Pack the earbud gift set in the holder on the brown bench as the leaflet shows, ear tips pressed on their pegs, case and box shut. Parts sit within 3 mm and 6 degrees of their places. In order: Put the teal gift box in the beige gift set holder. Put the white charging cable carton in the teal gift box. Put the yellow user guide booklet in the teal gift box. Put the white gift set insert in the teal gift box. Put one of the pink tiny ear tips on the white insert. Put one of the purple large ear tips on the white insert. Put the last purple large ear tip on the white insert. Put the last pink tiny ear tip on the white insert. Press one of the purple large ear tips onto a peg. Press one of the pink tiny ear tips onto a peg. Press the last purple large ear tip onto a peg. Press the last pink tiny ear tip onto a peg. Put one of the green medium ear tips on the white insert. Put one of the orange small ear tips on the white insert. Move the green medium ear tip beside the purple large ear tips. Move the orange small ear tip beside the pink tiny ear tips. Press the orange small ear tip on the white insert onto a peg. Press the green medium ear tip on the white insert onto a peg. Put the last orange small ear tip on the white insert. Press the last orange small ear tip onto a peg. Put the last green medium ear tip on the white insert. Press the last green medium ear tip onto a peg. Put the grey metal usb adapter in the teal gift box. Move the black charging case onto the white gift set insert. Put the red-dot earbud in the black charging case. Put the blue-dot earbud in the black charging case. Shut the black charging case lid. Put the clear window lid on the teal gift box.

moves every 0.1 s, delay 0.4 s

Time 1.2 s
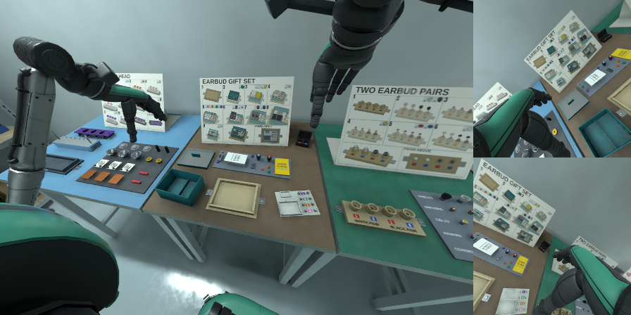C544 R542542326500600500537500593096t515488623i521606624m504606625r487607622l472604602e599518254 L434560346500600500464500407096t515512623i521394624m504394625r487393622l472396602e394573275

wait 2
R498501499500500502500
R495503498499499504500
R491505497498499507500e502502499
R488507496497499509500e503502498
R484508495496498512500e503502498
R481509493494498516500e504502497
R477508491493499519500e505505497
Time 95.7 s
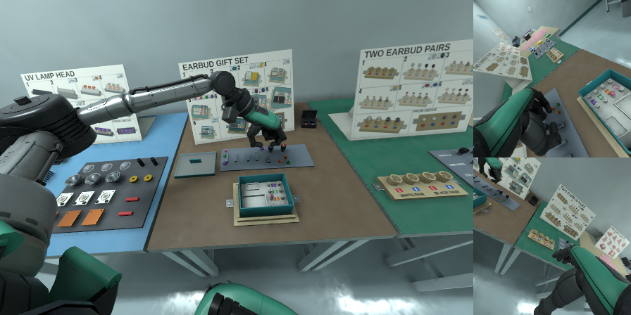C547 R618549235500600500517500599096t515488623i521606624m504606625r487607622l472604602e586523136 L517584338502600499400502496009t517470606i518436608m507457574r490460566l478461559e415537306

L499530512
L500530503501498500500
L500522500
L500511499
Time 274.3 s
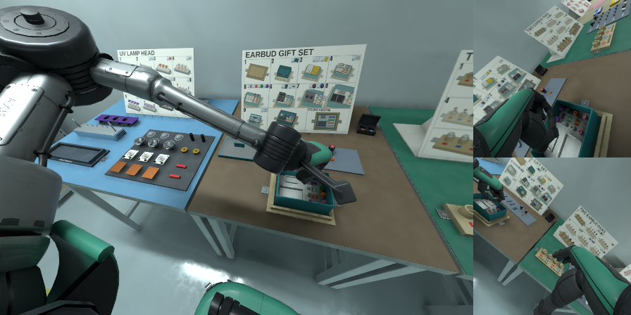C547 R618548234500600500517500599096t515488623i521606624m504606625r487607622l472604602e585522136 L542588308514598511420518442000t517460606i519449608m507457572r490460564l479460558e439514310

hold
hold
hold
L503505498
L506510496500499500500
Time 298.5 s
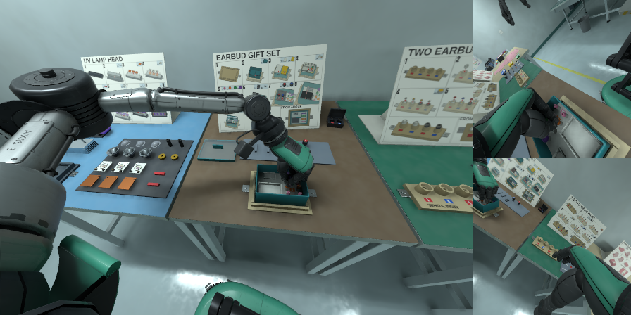C547 R618548234500600500516500599096t515488623i521606624m504606625r487607622l472604602e586522136 L529591307500600500411500545000t510459624i518455623m506456570r490459562l479460556e427529310

L499505500
hold
L500505499
L499504500
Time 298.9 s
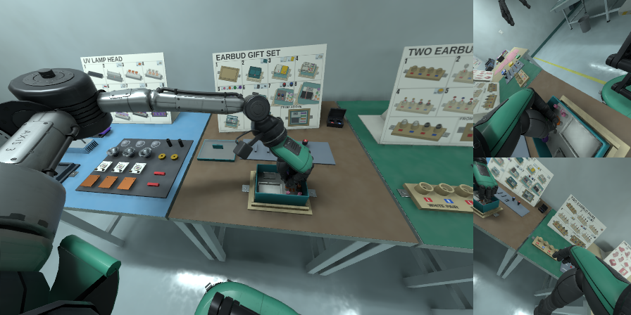C547 R618548234500600500516500599096t515488623i521606624m504606625r487607622l472604602e585522136 L528591307501600500411500545000t509459624i518455624m506456569r490459561l479460556e427529310

hold
L498504501
hold
hold
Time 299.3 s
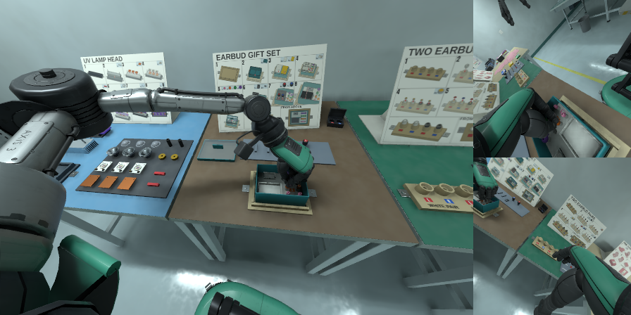C547 R618548234500600500516500599096t515488623i521606624m504606625r487607622l472604602e585522136 L529591307501600500411500545000t509459624i518455623m506456569r490459561l479460556e427529310

L499499501e501496500
L499493502e499492499
L500487506t507495499i500499500m500500501r500500501e500493499
L501484511t506502500i498491502m500500503r500501503l500500502
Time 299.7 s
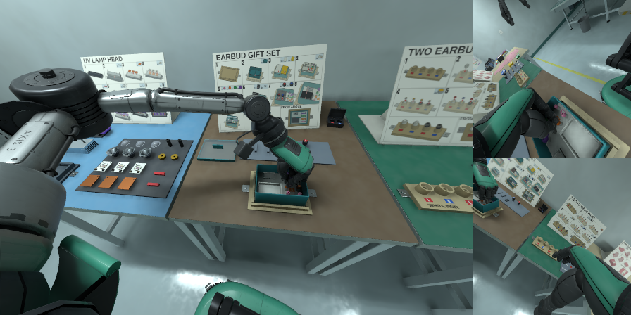C547 R618548234500600500516500599096t515488623i521606624m504606625r487607622l472604602e585522136 L529591307500600500411500545000t509459624i518455624m506456569r490459561l479460556e427529310

L501488513t506507500i497482503m500500505r500502503l500500503
L501493512i497482503r500501503l500500502
L501497508i498488501r500500502l500500502
Lt501502500
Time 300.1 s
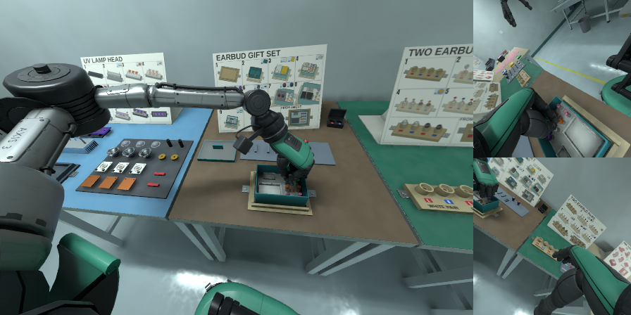C547 R618548234500600500517500599096t515488623i521606624m504606625r487607622l472604602e586522136 L529588309500600500411500545000t509461624i518454624m506457570r490459563l478460556e427528310

Li500499498
hold
Lt500495500i501507499
Lt500496500i501505500
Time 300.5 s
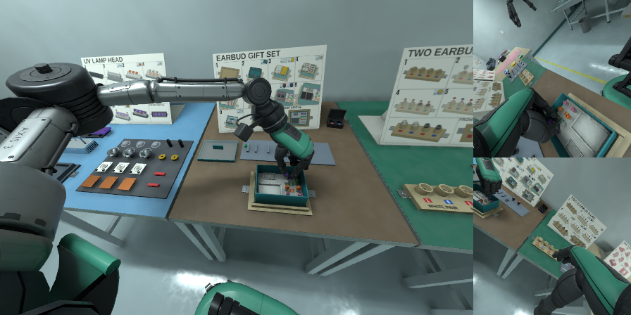C547 R618548234500600500516500599096t515488623i521606624m504606625r487607622l472604602e585522136 L529586312500600500411500545003t515466624i515440627m506456574r490460566l478461559e428528310

Lt500496500i501505500
Lt500496500i501505500
hold
Lt500496500
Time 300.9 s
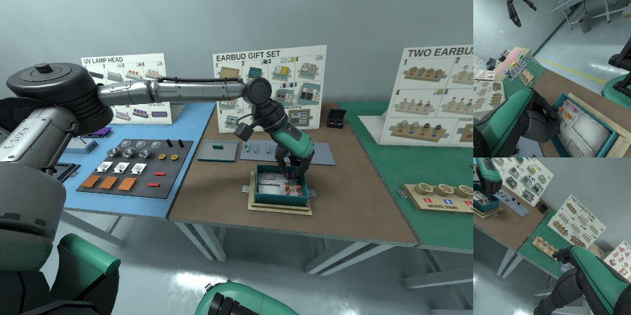C547 R618548235500600500517500599096t515488623i521606624m504606625r487607622l472604602e586522136 L529586312500600500411500545000t515464624i516443625m506456574r490460566l478460560e428528310

Lt500499500
Lt501494498i501507498m500500499r500500499l501500499
Lt501488496i502514495m500500497r500500497l501500498
Ll501500497
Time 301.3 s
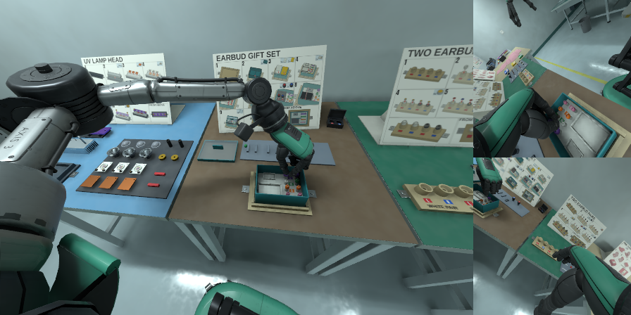C547 R618548235500600500517500599096t515488623i521606624m504606625r487607622l472604602e586522136 L529586312500600500411500545000t515460625i517447626m506456574r490460566l478460560e428528310

Lt500496499i500505499m500500497r500500497
Lm500500497r500500497l500500498
Li501504499m500500497l500500498
L499497500500499500500t501496498i501502499r500499499l500499498
L499491501500498500500l500499500
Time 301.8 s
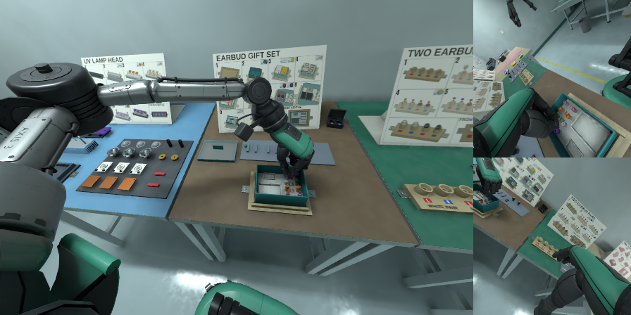C547 R618548235500600500517500599096t515488623i521606624m504606625r487607622l472604602e586522136 L529586312500600500411500545000t515459624i517449625m506456571r490460563l479460557e428528310

L497490504500495500500t500495498i500504498
L495494509500491500500t500496499i500504499
L492498513500486500500
L491499515500483500500
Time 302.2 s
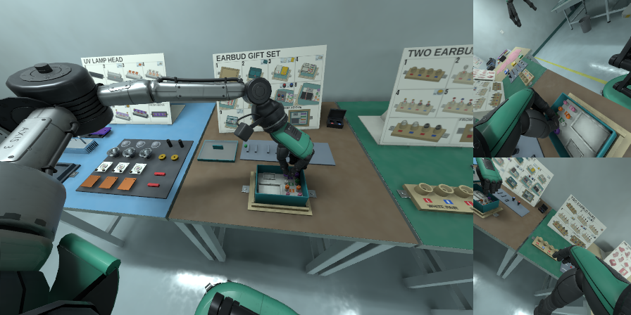C547 R618548234500600500517500599096t515488623i521606624m504606625r487607622l472604602e586522136 L529585312500600500410500544000t515460624i517449626m506456568r490460561l479460555e427527310

L489500516500482500500e487492494
L489500517500481500500l500501499
L489500517500481500500
L490500517500481501500
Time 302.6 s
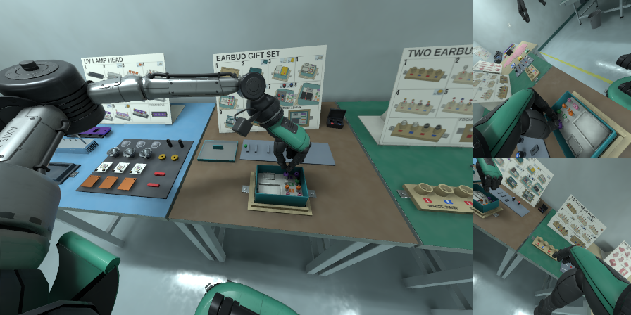C547 R618548235500600500517500599096t515488623i521606624m504606625r487607622l472604602e585522136 L527583316500600500406500533000t515460624i517448626m506456568r490459561l478459555e424526309

L490499517500481501500l501500500
L489500517500481500500
L489500517501481500500i501503499
L489500517500481500500e493493495
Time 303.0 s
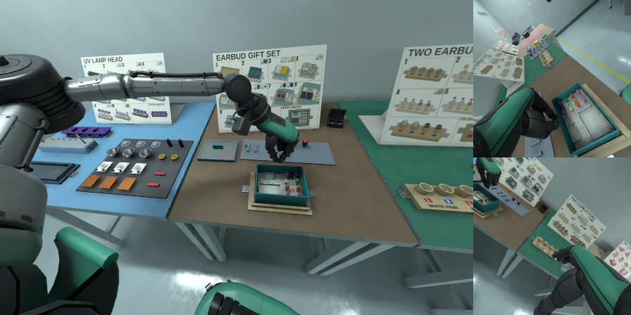C547 R618548234500600500516500599096t515488623i521606624m504606625r487607622l472604602e586522136 L522583323500600500400500504000t515460624i517449626m506456568r490459561l478460555e418523306

L490499517500482500500e496492496
L489500517500481501500t500497498i500501499e496493496
L489500517501481501500m500500501r500500501l500500501e497495497
L489499517501481500500t500497499m500500502l500500502e497496497
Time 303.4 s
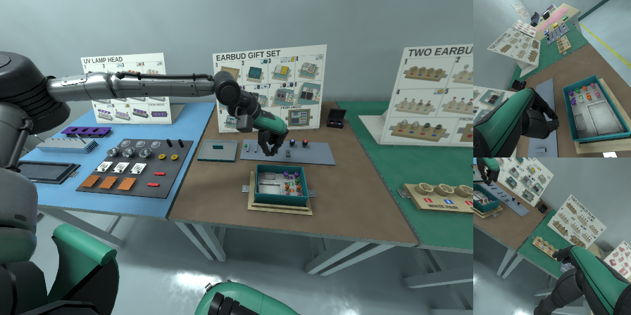C547 R618548234500600500517500599096t515488623i521606624m504606625r487607622l472604602e586522136 L518583330500600500402500480000t515460624i517449626m506456568r490459561l479460555e415521304

L490500517500481500500t501495499l500500501e497497498
L490500517500481501500m500499500e499497499
L490500517500481501500t500496499m500500499r500500499e501497500
L489500516500481501500i500499500e501498500
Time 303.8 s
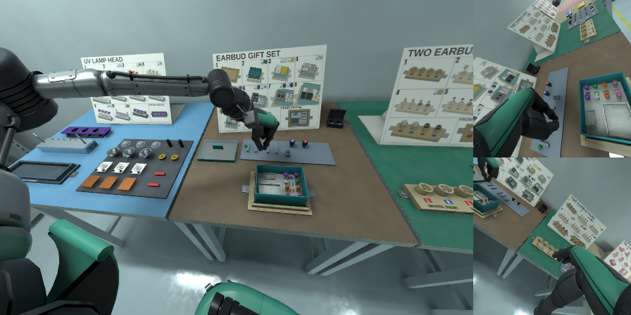C547 R618548234500600500517500599096t515488623i521606624m504606625r487607622l472604602e586522136 L514583338500600500412500452000t514462624i517451625m506456569r490459561l479460555e412518302

L489499517501481500500m500501500r499500500e502496500
L490500517501482500500m500500501r500500501
L490499517500482500500r500500501
L489501516500481501500t500497498
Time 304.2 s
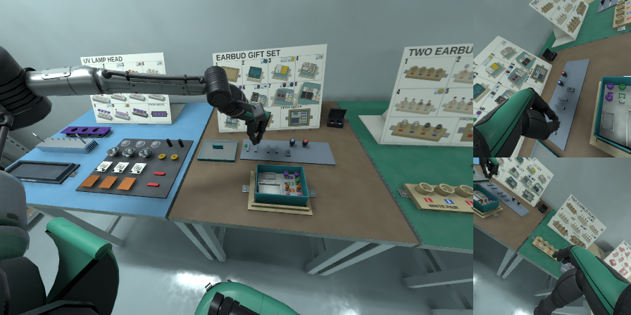C547 R618548234500600500517500599096t515488623i521606624m504606625r487607622l472604602e585522136 L509583344500600500428500430000t514462624i517451625m506456569r490459562l479460556e412517302

L490500517500481501500i500498500
L490500517500481500500t501496498i501499500
L491502516500483500500m500500499r500500499
L491505513501485501500i500499500
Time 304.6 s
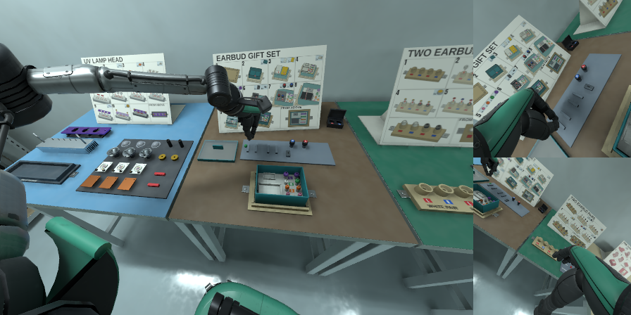C547 R618548234500600500517500599096t515488623i521606624m504606625r487607622l472604602e586522136 L506583351500600500446500416000t514462624i517451625m506456570r490459562l479460556e413517303

L494509509500490501500t500496499m500500499l500500499
L497513504500495500500e505502504
L499512501500498500500r500499499e504501502
hold
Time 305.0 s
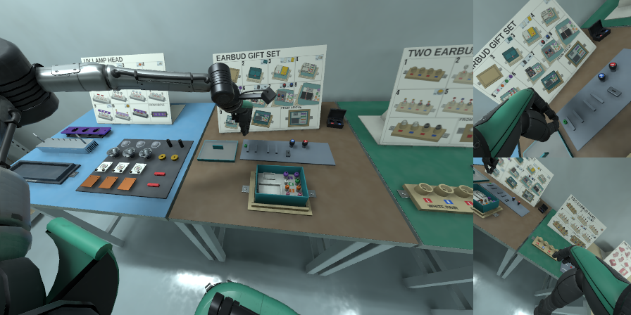C547 R618548234500600500517500599096t515488623i521606624m504606625r487607622l472604602e585522136 L501583358501600500470500405000t515462623i518451625m506456570r490459562l479460556e416517304

L500501500m500500499
hold
hold
Lt500498499i500496501
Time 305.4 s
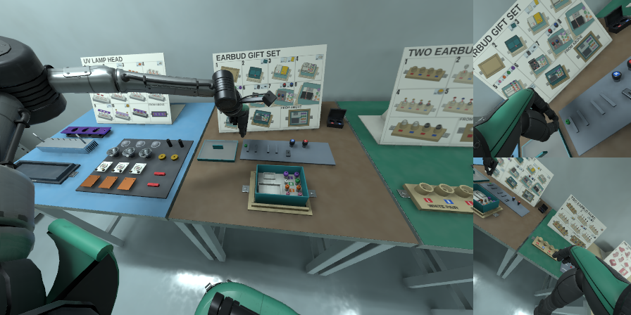C547 R618548234500600500516500599096t515488623i521606624m504606625r487607622l472604602e585522136 L500588360500600500480500402000t515462624i518451625m506456569r490459561l478460555e418517305

Lt500507501i498481504m500500501
Lt499529503i497460503m500500503r500501502l501500501
Lt500542502i498451499m500500505r500500502l501500502
Lt501542497i500461494m500500505r500500502l500500503
Lt501525496i500479495r500500502
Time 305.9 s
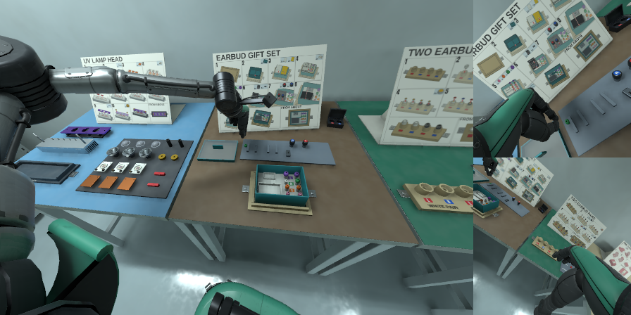C547 R618548234500600500517500599096t515488623i521606624m504606625r487607622l472604602e585522136 L500588360500600500480500402000t514463624i518450625m506456568r490458561l478460555e418517305

Lt500512497r500500502l500500502
Lr500500502
Lt500501500i500501500
L500501500t500495502i499512503r500501502l500501501
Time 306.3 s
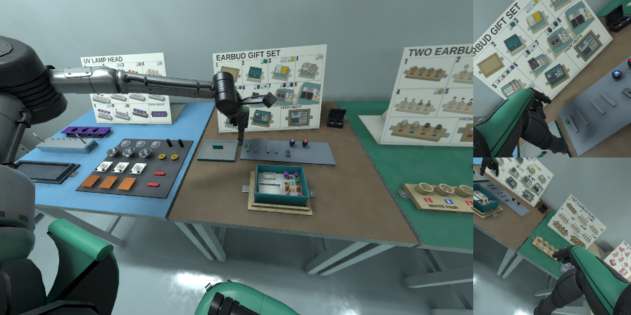C547 R618548234500600500517500599096t515488623i521606624m504606625r487607622l472604602e585522136 L500588360500600500480500402065t515507624i516397625m506456573r490459563l479460557e418517305

L500503500t500489502i499517501
L500505500t500488501i500516496
L500506500t500489500i500512490
L500505499t500491497i501511484
Lt500490491i501511488
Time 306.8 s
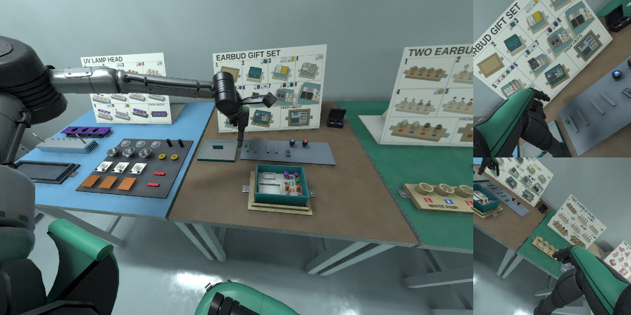C547 R618548234500600500517500599096t515488623i521606624m504606625r487607622l472604602e585522136 L500588360500600500480500402067t515510624i515400625m506456574r490460566l478461559e418518305

L500504500t501488483i502510493
L500510500t501490485i501510498
L500514500t501489491i501511500
L500515500t501490497i501505500
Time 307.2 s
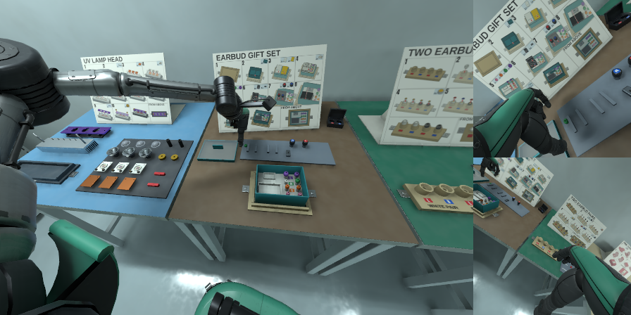C547 R618548234500600500516500599096t515488623i521606624m504606625r487607622l472604602e585522136 L500590360500600500480500402041t515495623i516421611m506456574r490460566l478461560e418518305

L500512500t501488499i500504500
Li500502500
Lt500497501i500501500
Lt500504500i501504499m500500499r500500499l501500499
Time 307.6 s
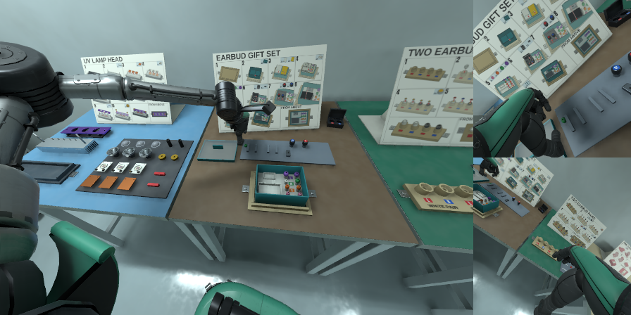C547 R618548234500600500516500599096t515488623i521606624m504606625r487607622l472604602e585522136 L500594360500600500480500402020t516481607i517434608m506456574r490460566l478461560e419520306

Lt500502500i500501500m500500501r499500500l501500500
Lt500499500m500500501
Lt500496499i500503499m500500499r500500499l500500499
Lt500499500i500499500m499500500r501500500l500499500
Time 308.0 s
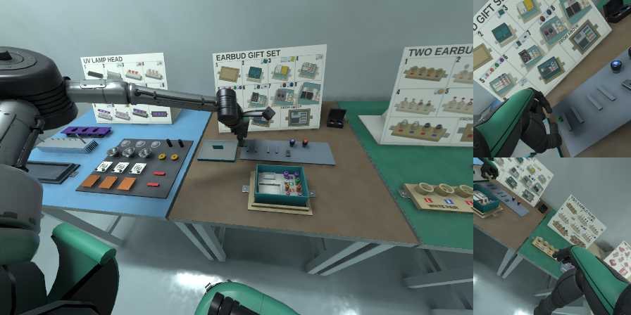C547 R618548234500600500516500599096t515488623i521606624m504606625r487607622l472604602e585522136 L500597360500600500480500402010t517471606i518436608m506456574r490460566l478461560e419521306

Lt500498500i500499500l500500501
Lm500500501r500500501l500500501
hold
L500503500
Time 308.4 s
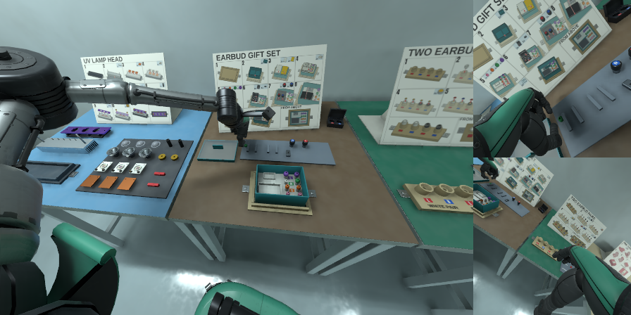C547 R618548234500600500517500599096t515488623i521606624m504606625r487607622l472604602e585522136 L500597360500600500480500402009t517471606i518438608m506456574r490460566l479461559e419521306

L501509501500501500500
L502514502500502500500
L501516502e506503503
L500516500
L500513500
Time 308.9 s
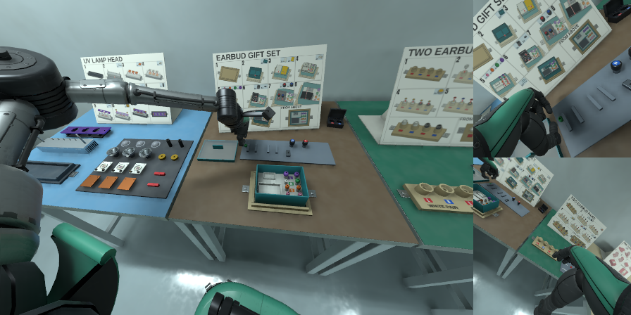C547 R618548234500600500517500599096t515488623i521606624m504606625r487607622l472604602e585522136 L500597360500600500480500402008t517469606i518437608m506456574r490460566l479461560e420522307

L500510499
L500504500
hold
hold
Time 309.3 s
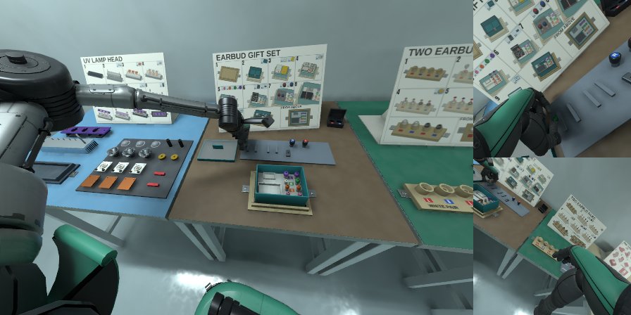C547 R618548234500600500516500599096t515488623i521606624m504606625r487607622l472604602e585522136 L500604361500600500478500402008t517469606i518437608m506456574r490460566l479461560e421523308

L500501500500499500500
L501500500500498500500
L501499500500498500500i499499501
L501499500500498500500
hold
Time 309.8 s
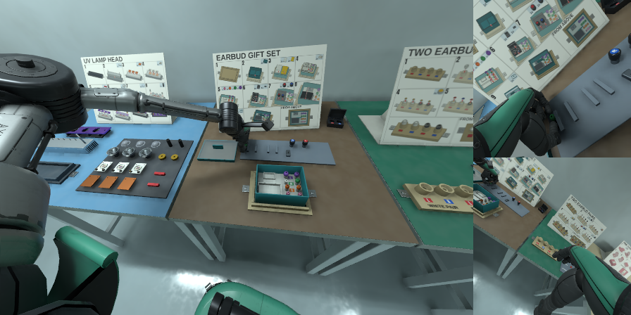C547 R618548234500600500517500599096t515488623i521606624m504606625r487607622l472604602e586522136 L500605361500600500478500402008t517469606i518437607m506456574r490460566l479461560e421524308

hold
hold
Lt501495500i501505500
hold
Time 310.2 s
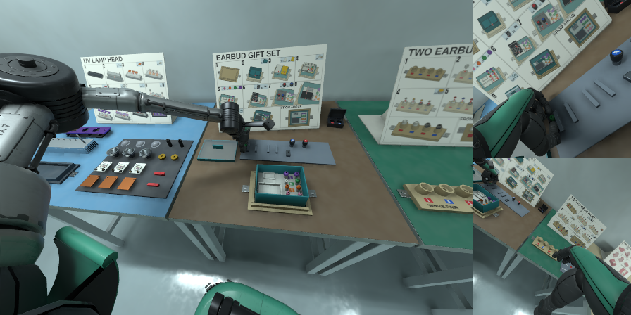C547 R618548234500600500516500599096t515488623i521606624m504606625r487607622l472604602e585522136 L501605361500600500481500402008t517469606i518437608m506456574r490460566l479461560e422524308

Lt500496500i500505500
Li500505500
Li501505500
Lt500502499i500501499m500500499r500500499l500500499
Lm500500498r500500498l500500498
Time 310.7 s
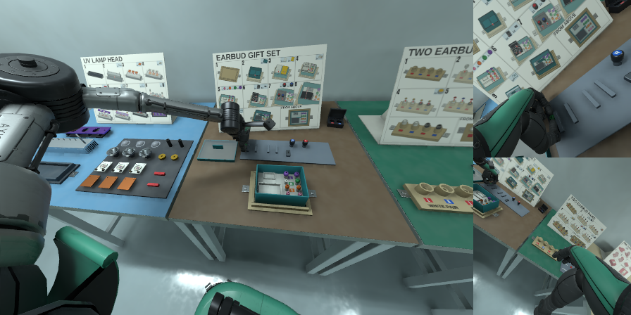C547 R618548234500600500516500599096t515488623i521606624m504606625r487607622l472604602e585522136 L501605361500600500481500402002t518466606i518441608m506456574r490460566l479461560e422524308

Lt501498499i500502499m500500497r500500497
Ll501499498
Lt500498500m500500498r500499498
hold
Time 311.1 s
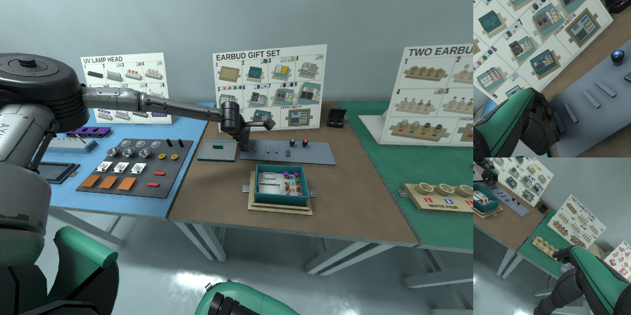C547 R618548234500600500516500599096t515488623i521606624m504606625r487607622l472604602e586522136 L501605361500600500481500402002t517466606i518443608m506456574r490460566l478461559e422524308

L500497500l500500499
L500492499
L500483500
L500473500
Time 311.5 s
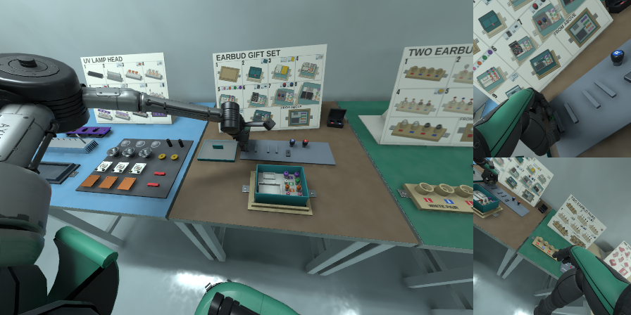C547 R618548234500600500516500599096t515488623i521606624m504606625r487607622l472604602e586522136 L501605361500600500481500402001t517466606i518443608m506456571r490459563l479460557e422524308

L501464499500501500500e495485495
L502458497500503500500e495482494
L504463493500508500500
L507478487501514500500
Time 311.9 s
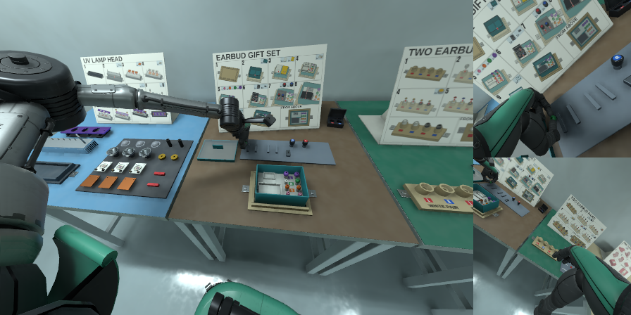C547 R618548234500600500516500599096t515488623i521606624m504606625r487607622l472604602e585522136 L501601361500600500481500402001t517466606i518443608m506456571r490459563l479460556e421523307

L510493483501518500500
L511498483502520499500
L511500483502520499500
L510500482501520499500
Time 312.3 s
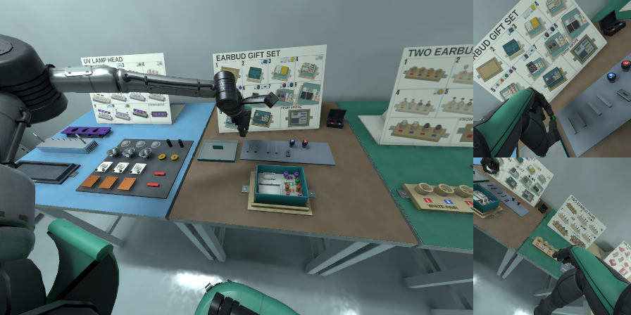C547 R618548234500600500517500599096t515488623i521606624m504606625r487607622l472604602e585522136 L502586359500600501474501404001t517466606i518443608m506456570r490459563l479460556e418517305

L510499482501520498500e493501497
L510499482501520498500e493501497
L510499482501520498500e495501498
L510501482501520498500e496503499
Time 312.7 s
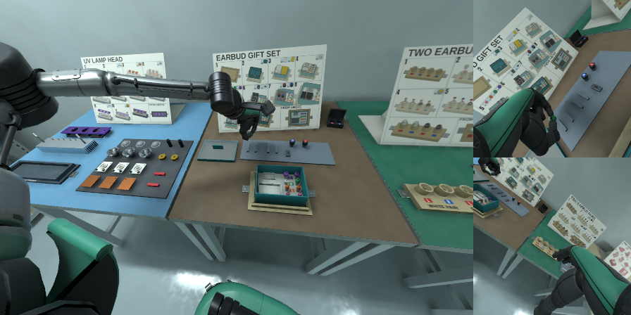C547 R618548234500600500516500599096t515488623i521606624m504606625r487607622l472604602e586522136 L507585351501600503445504416001t517466606i518443608m506456570r490459563l479460556e414518303

L510499483501520498500e497502499
L510500482501519498500e498503500
L510499482501519498500e498502500
L510500482500520498500e500503501
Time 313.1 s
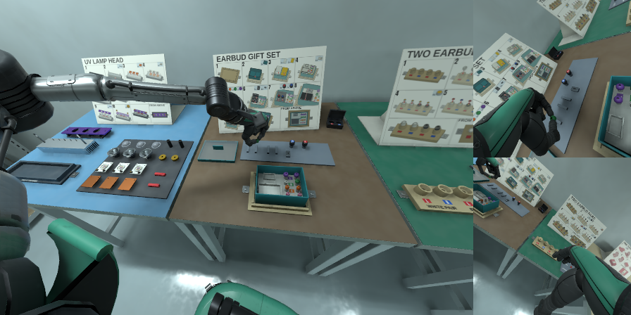C547 R618549235500600500516500599096t515488623i521606624m504606625r487607622l472604602e586522136 L511586344505600504424506436001t517466606i518443608m506456570r490459563l479460556e412519302

L511499483500520498500e502503502
L511500483500520498500
L510500483500520497500
L510500483500520497500
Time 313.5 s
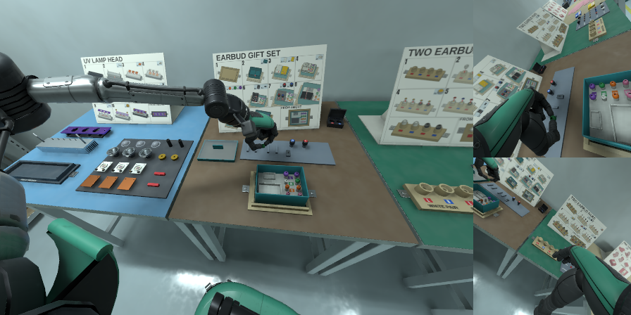C547 R618548234500600500516500599096t515488623i521606624m504606625r487607622l472604602e585522136 L516585336508600504409509459001t517466606i518443608m506456570r490459563l479460556e411519302

L510500483500520498500
L510500483500520498500
L510500483500520498500
L510500483500520498500
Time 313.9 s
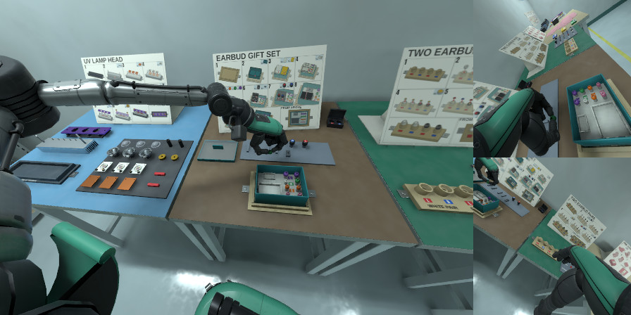C547 R618548234500600500517500599096t515488623i521606624m504606625r487607622l472604602e585522136 L520585329512599501402512486001t517466606i518443608m506456570r490459563l479460556e412523303

L510499483500520498500e513508507
L511500483499520498500e513508507
L510500484499518498500e514508507
L509503485499516498500e513509506
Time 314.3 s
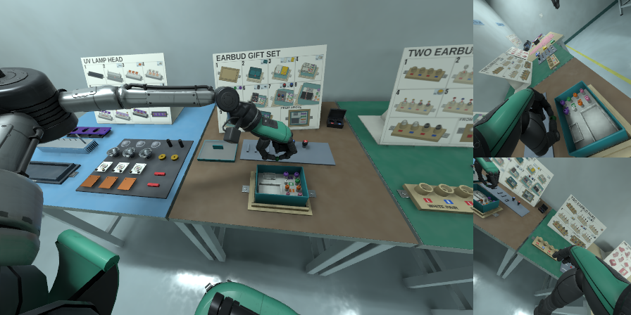C547 R618548234500600500517500599096t515488623i521606624m504606625r487607622l472604602e586522136 L524585322514599498402514514001t517466606i518443608m506456570r490459563l479460556e416528306

L506506490500512498500
L503512494500507499500
L501512498
L500507499
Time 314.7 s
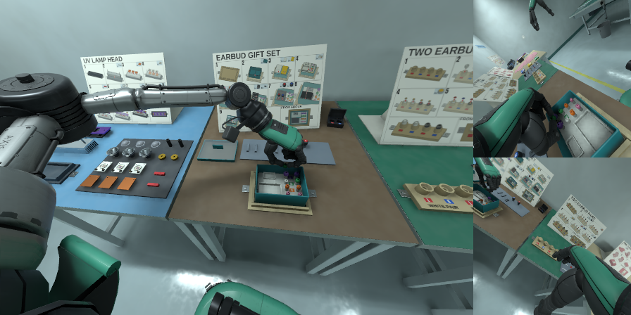C547 R618548234500600500516500599096t515488623i521606624m504606625r487607622l472604602e585522136 L528585316515599494408516536001t517466606i518443608m506456570r490459563l479460556e420530308

hold
hold
hold
hold
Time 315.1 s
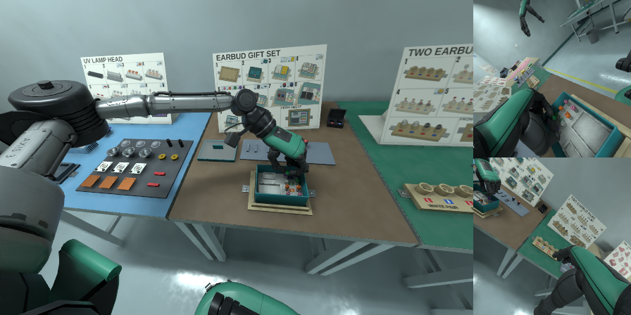C547 R618548234500600500517500599096t515488623i521606624m504606625r487607622l472604602e586522136 L529589313516598493412517545001t517466606i518443608m506456570r490459563l479460556e423533309

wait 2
L499504499
L499510497500501500500
L499513497
L499513499
L500510500
L501506500
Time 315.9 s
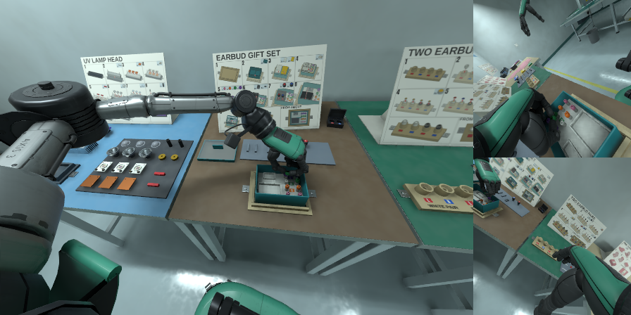C547 R618548234500600500517500599096t515488623i521606624m504606625r487607622l472604602e585522136 L529591313516599492412517544001t517466606i518443608m506456570r490459563l479460556e423534309

L502503500
L502503501
hold
L500501500
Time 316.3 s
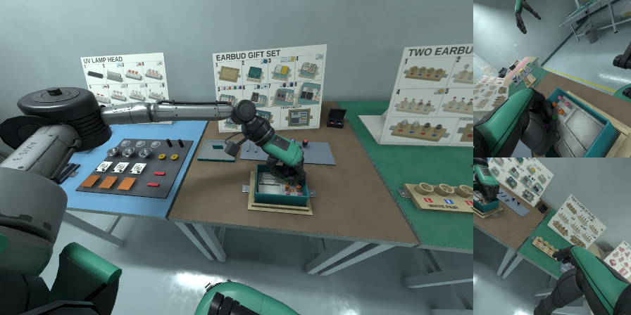C547 R618548234500600500516500599096t515488623i521606624m504606625r487607622l472604602e586522136 L529595313515599492412517545001t517466606i518443608m506456570r490459563l479460556e423536309

hold
hold
hold
Lt500499500
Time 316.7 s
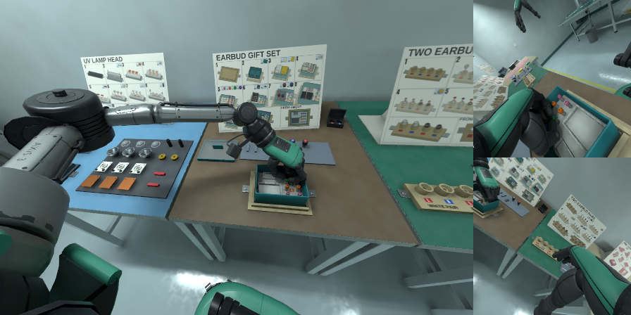C547 R618548234500600500516500599096t515488623i521606624m504606625r487607622l472604602e585522136 L530596313515599492412517545001t517466606i518443608m506456570r490459563l479460556e424537309

Lt501500500i500501500
Lt500501500i500499500
Lt500502500i500498500
Lt500503500i500497500
hold
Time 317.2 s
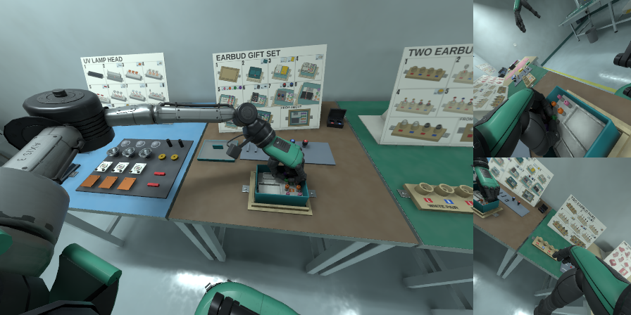C547 R618548234500600500517500599096t515488623i521606624m504606625r487607622l472604602e585522136 L530597313515599492412517545001t517466606i518443608m506456570r490459563l479460556e424537309

Lt499500500i499497500m500500502r500500501l500500501
Lt500499500r500500502l500500502
Li500499499m500500502
Lm500500502r500500502
